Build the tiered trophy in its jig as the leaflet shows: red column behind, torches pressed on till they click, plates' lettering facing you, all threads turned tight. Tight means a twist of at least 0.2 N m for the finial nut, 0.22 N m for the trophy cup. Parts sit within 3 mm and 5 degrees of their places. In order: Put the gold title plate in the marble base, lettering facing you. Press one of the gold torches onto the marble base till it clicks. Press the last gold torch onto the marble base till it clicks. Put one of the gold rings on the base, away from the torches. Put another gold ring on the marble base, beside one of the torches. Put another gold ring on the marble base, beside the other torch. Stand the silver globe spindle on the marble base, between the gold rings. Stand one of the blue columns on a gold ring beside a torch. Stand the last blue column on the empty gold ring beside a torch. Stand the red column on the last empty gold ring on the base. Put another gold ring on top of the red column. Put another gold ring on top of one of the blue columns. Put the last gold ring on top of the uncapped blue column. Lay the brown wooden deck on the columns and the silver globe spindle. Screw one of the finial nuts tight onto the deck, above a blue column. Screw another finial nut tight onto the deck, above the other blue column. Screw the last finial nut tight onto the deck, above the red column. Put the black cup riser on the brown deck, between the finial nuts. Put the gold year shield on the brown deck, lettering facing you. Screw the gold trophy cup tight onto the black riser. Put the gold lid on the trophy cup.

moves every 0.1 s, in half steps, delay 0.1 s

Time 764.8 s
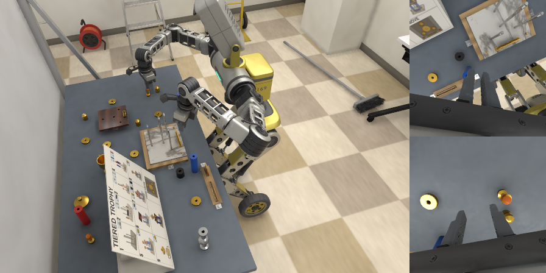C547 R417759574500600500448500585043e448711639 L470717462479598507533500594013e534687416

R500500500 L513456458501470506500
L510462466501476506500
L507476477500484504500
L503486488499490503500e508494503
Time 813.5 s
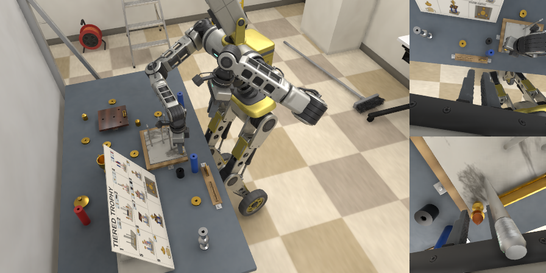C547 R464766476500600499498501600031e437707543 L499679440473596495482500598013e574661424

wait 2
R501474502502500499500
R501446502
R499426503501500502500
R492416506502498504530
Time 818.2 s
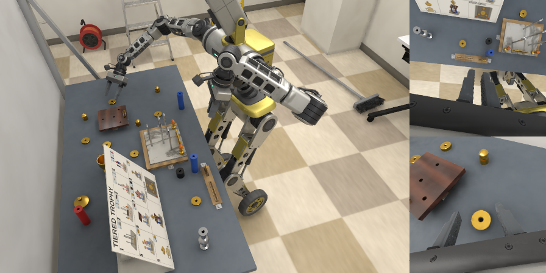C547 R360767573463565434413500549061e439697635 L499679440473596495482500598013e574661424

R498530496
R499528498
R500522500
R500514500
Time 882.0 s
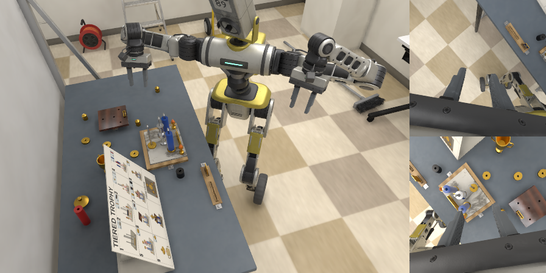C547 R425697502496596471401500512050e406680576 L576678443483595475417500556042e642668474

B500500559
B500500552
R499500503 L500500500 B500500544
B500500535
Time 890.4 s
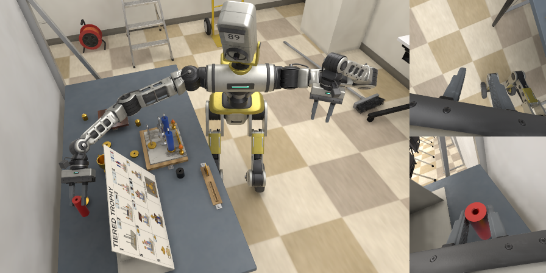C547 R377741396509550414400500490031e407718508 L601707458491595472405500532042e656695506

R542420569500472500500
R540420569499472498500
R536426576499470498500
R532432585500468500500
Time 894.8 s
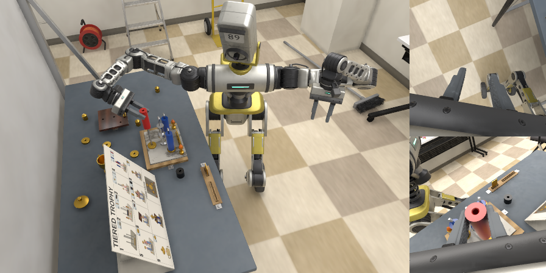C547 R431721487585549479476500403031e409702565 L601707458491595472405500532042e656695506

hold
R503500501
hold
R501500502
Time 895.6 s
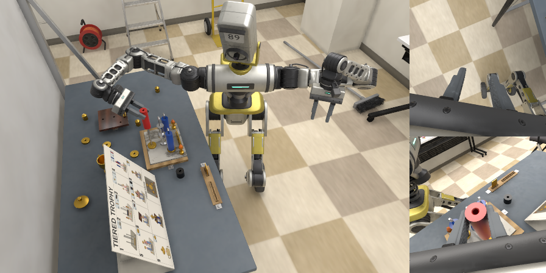C547 R431721487584549479476500403031e409702566 L601707458491595472405500532042e656695506

R499502498
R502502499
hold
hold
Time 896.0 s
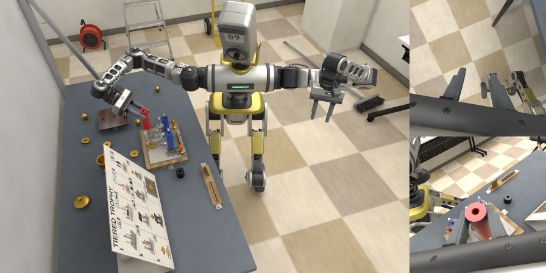C547 R431722487584550479476500403031e409702566 L601707458491595472405500532042e656695506

hold
R500522500
R500546500
R500562500
R500570500
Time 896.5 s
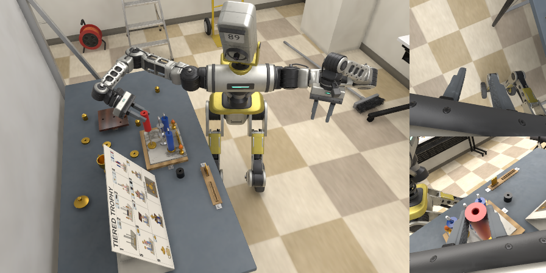C547 R431726487584549479476500403031e409702566 L601707458491595472405500532042e656695506

R500574500
R498572501
R498562501
R500550500501500502500
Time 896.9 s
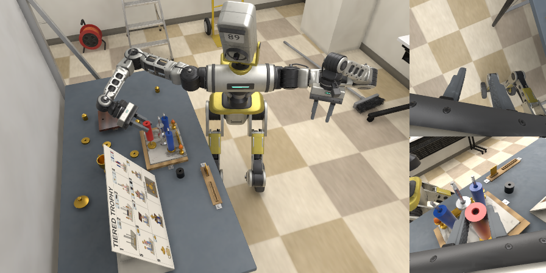C547 R431744487585549479476500403031e409703564 L601707458491595472405500532042e656695506

R500534500
R500520500
R500508500
R500502500
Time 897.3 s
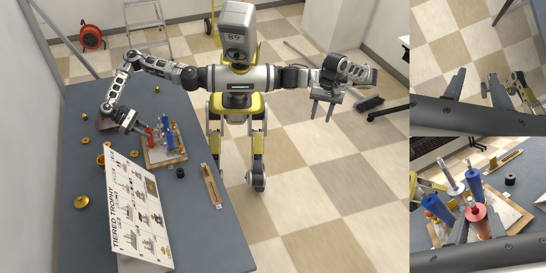C547 R431751487584550480476500403031e408703563 L601707458491595472405500532042e656695506

hold
hold
R500500500500500500511
hold
hold
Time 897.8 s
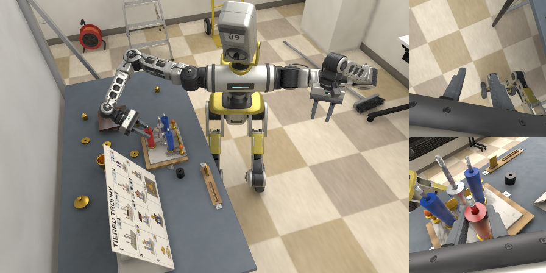C547 R431751487584550480476500403042e408703563 L601707458491595472405500532042e656695506

hold
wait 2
R500478500
R497456499
R482448504501500506500
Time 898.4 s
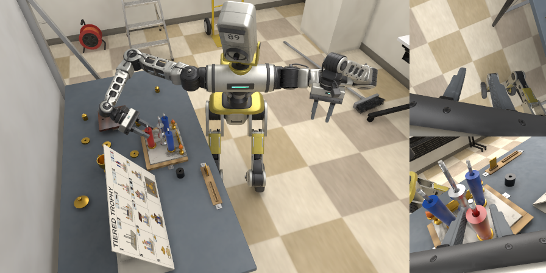C547 R431746487584550480476500403042e409702564 L601707458491595472405500532042e656695506

R461456507503500512519
R435486512506500522500
R413518513508500530500
R403534516508500534500e490504480
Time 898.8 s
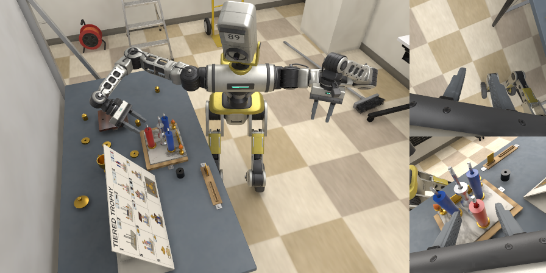C547 R417742489575563482476500403061e408701563 L601707458491595472405500532042e656695506

R400536515508500534500
R400534517508500534500
R400534517508498536500
R397534516508498536500
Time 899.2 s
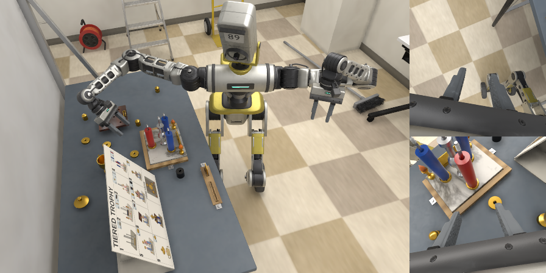C547 R395750493557581486476500403061e407701559 L601707458491595472405500532042e656695506

R397534516508500536500
R397534516508500536500
R397534516508500536500
R397532516508500536500
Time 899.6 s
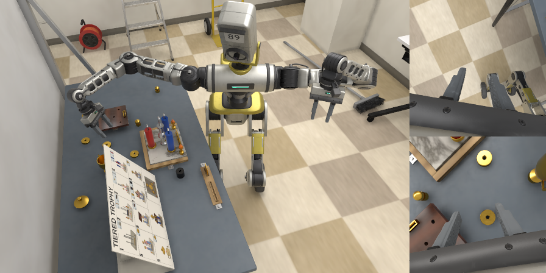C547 R373757497534594492476500403061e405701553 L601707458491595472405500532042e656695506

R397532516508500536500
R397530516508500536500
R401530516508498534500
R422532513507498528500
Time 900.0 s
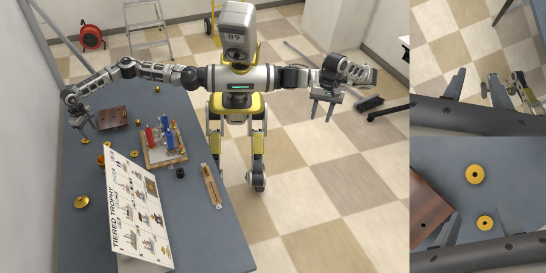C547 R351763500510600498476500403061e403703545 L601707458491595472405500532042e656695506

R446534508505500520500
R470530503502500513500
R487522502
hold
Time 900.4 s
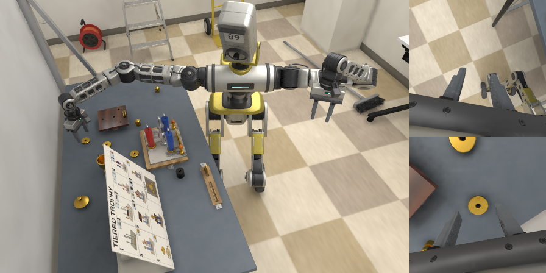C547 R344769502500600499476500403061e402705543 L601707458491595472405500532042e656695506

hold
hold
hold
R501514497
R501528497502500499500
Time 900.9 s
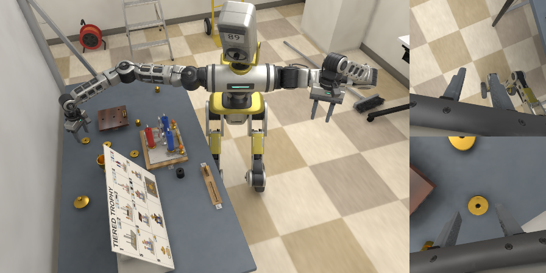C547 R343770502500600499476499403061e402705542 L601707458491595472405500532042e656695506

R501530497
R500526500
R500520500
R500514500
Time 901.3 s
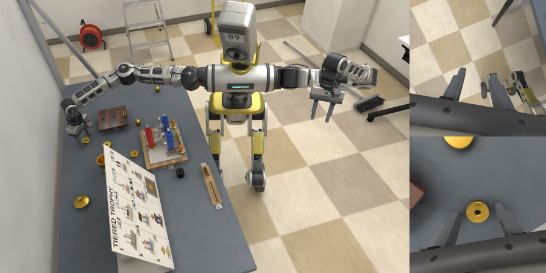C547 R343776501500600500476500403061e402706541 L601707458491595472405500532042e656695506

hold
R500502500
hold
R500502500500500500460
R500500500500500500460
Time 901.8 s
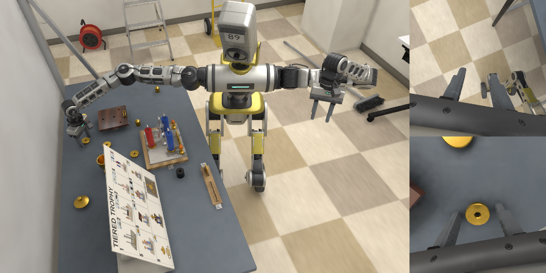C547 R344777501500600500476500403055e402706540 L601707458491595472405500532042e656695506

R500500500500500500460
R500502500500500500490
R500502500500500500490
R500502500500500500490
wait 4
R500478500
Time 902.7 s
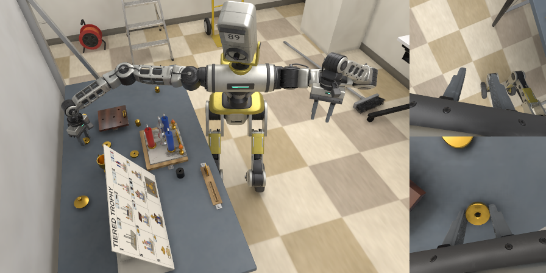C547 R344777501500600500476500403040e402706540 L601707458491595472405500532042e656695506

R504456500
R531442496e505482538
R559442489e512478557
R578448487
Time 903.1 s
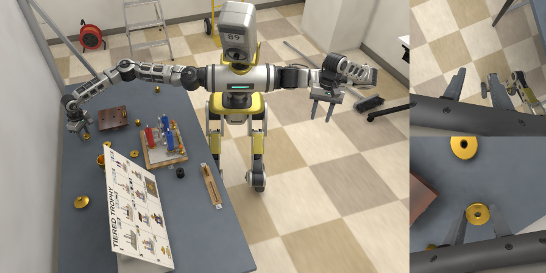C547 R350766500500600500476500403040e403703548 L601707458491595472405500532042e656695506

R589456486
R595458485
R595458485
R595458485e513490532
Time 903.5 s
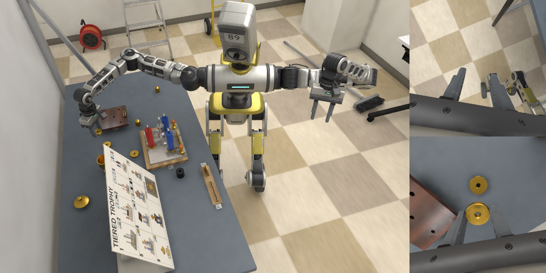C547 R370756497499600500476500403040e407697559 L601707458491595472405500532042e656695506

R594458484
R594458484
R595458485
R595458485
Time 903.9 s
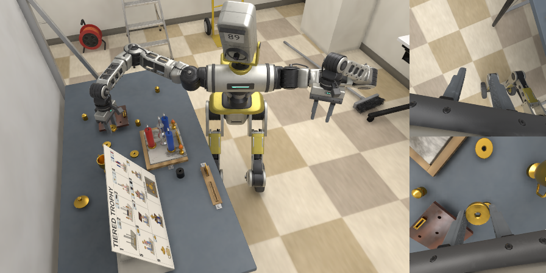C547 R390747494499600500476500403040e410695563 L601707458491595472405500532042e656695506

R594458484
R594458484
R596460483e489510477
R594460484e485510465
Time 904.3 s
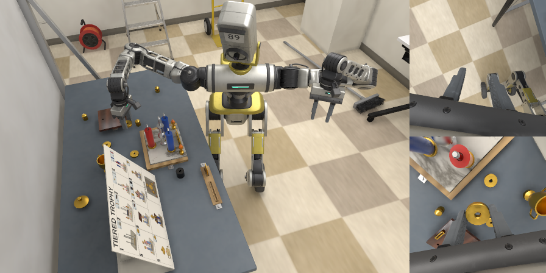C547 R411738490499600500476500403040e409695561 L601707458491595472405500532042e656695506

R590462483e487496464
R574480489e491494467
R556502491e492500475
R531514494
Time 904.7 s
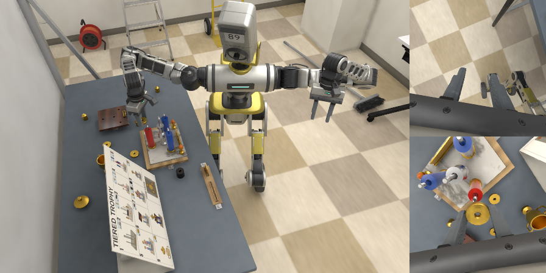C547 R427733488499600500476500403040e406695555 L601707458491595472405500532042e656695506

R510516497
R502510499
hold
hold
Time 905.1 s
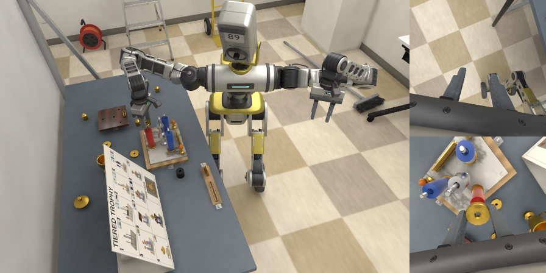C547 R428735487500600500476500403040e406695555 L601707458491595472405500532042e656695506

R500504500
R500508500
R500510500
R500510500
R501512502
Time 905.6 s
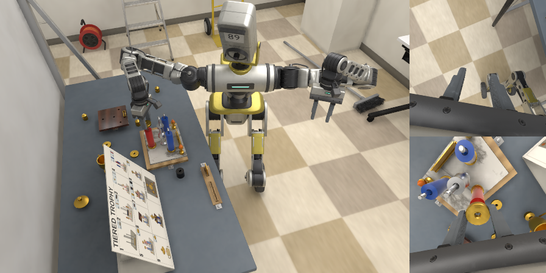C547 R428737487500600500476500403040e407694555 L601707458491595472405500532042e656695506

R500512500
R500512500
R500510500
R500510500
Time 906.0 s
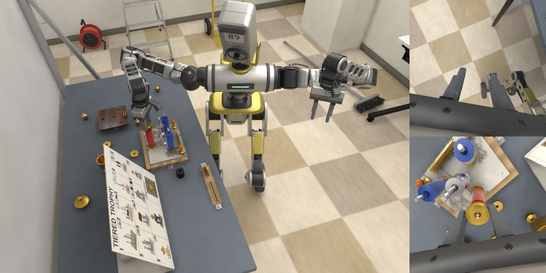C547 R428739487500600500476500403040e407694556 L601707458491595472405500532042e656695506

R500512500
R500512500
R500510500
R500512500
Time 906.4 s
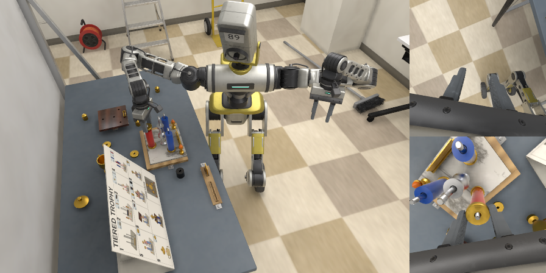C547 R428742488500600500476500403040e407694556 L601707458491595472405500532042e656695506

R500512500
R500510500
R500508500
hold
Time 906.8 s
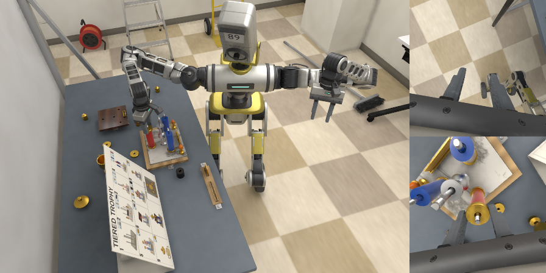C547 R428744487500600500476500403040e407693557 L601707458491595472405500532042e656695506

R500502500
hold
hold
R500502500500500500510
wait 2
